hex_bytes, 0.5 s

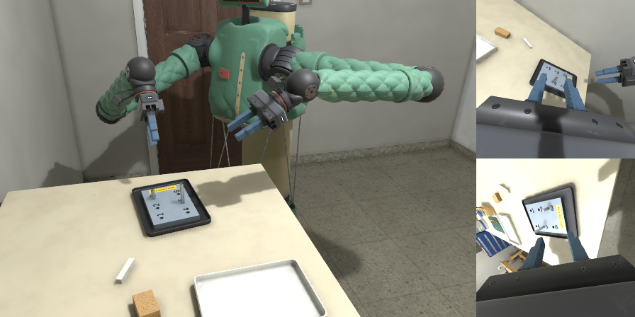R -244 473 1088, 21 81 -54, -31 58 75, 44. L -5 395 959, -82 47 -32, -46 -22 86, 34. Camera 622, 0 44 90, 100 0 0

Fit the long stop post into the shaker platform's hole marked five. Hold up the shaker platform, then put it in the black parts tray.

7FF7F27AE80080080099F801801801800800800B01
